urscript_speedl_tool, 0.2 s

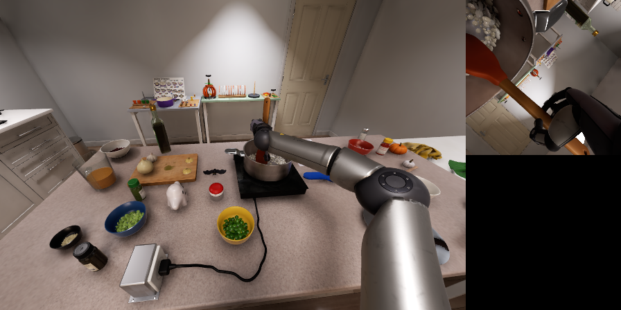R 139 284 610, 65 18 74, -75 1 66, 7, tips 14 25 91, 16 52 92, 5 38 53, -8 37 47. Base. Head -6 35. Camera 1465, 0 58 81, 100 0 0

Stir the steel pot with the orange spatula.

speedl(in_tool([0.006, -0.032, -0.031, 0.00, 0.00, 0.00]), a=5)
rq_move(255)
set_thumb([0.000, 0.000, 0.000])
set_index([0.000, 0.000, 0.000])
set_middle([0.000, 0.000, 0.000])
set_ring([0.000, 0.000, 0.000])
set_base([0.000, 0.000, 0.00])
set_head([0.00, 0.00])
